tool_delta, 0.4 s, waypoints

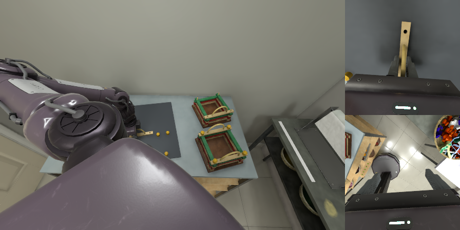R 471 281 -128, 0 100 0, 64 0 -77, 110. L -210 676 389, 0 100 0, -17 0 99, 16. Base. Head 50 52. Camera 696, 0 79 62, 100 0 0

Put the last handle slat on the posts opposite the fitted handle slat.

R500500500500500500500 L487518460500500500484 B501499500 E495500
